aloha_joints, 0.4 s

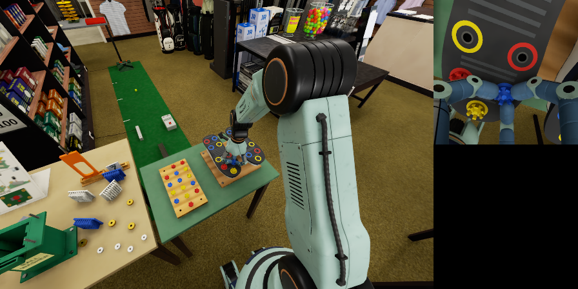R joints 7 30 109 6 37 79, 439 -44 130, -6 6 -100, -2 -100 -6, 18, tips 0 -18 131, 13 8 132, -15 10 134. Torso joints 285. Base. Camera 46 183 773, 62 -22 -76, -34 -94 0
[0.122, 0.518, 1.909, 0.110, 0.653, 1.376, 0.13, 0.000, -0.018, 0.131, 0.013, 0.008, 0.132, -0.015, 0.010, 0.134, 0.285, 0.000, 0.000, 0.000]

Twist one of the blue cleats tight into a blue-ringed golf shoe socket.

[0.119, 0.513, 1.906, 0.102, 0.664, 2.268, 0.02, 0.000, -0.011, 0.127, 0.002, 0.004, 0.124, -0.001, -0.001, 0.120, 0.285, 0.000, 0.000, 0.000]
